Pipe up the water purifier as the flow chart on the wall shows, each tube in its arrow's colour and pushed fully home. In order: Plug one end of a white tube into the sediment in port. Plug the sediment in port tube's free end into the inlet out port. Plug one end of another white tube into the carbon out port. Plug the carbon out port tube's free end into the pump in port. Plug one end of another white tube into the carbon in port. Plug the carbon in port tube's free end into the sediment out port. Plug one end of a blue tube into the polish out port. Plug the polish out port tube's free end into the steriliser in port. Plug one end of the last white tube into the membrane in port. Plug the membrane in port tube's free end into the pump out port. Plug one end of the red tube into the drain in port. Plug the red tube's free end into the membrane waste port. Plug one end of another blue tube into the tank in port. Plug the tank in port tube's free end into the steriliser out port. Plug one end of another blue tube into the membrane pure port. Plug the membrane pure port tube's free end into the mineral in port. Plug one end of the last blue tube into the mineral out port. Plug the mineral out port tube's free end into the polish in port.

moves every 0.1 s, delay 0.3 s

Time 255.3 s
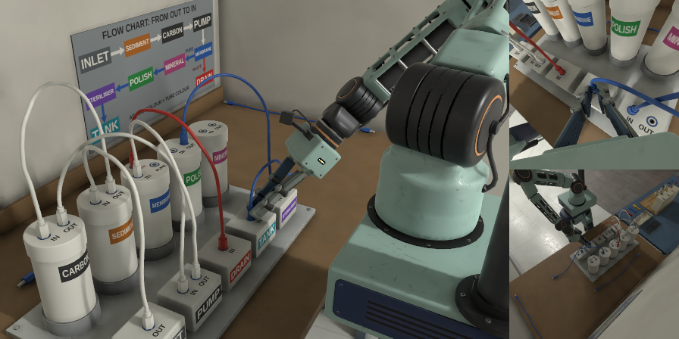C529 R505637461434573482473500596014e609522458

hold
hold
hold
hold
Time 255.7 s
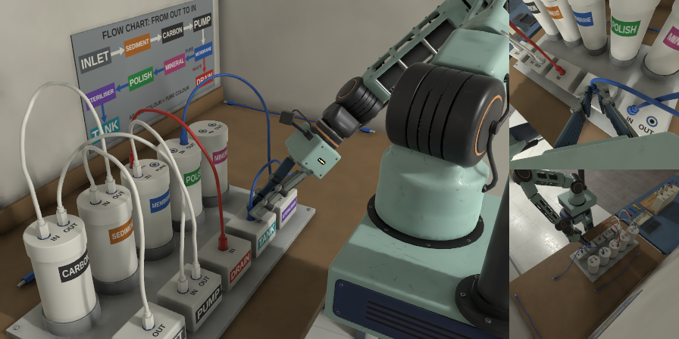C529 R505637461434573482473500596014e609522458

hold
hold
hold
hold
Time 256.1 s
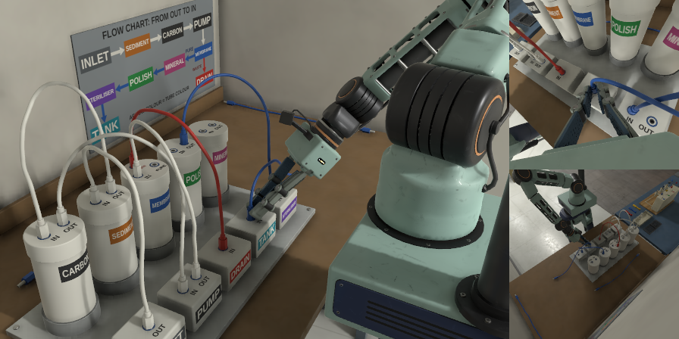C529 R505637461434573482473500596014e609522458

hold
hold
hold
hold
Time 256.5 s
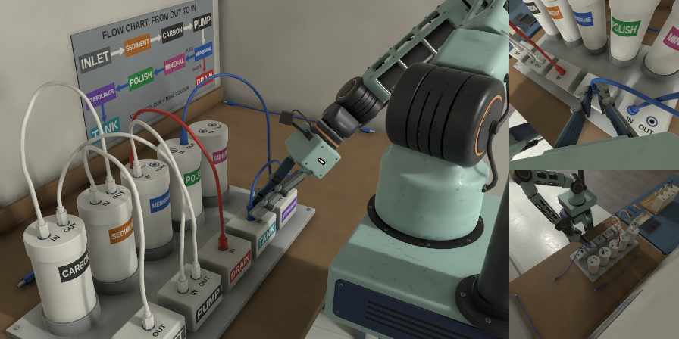C529 R505637461434573482473500596014e609522458

hold
hold
hold
hold
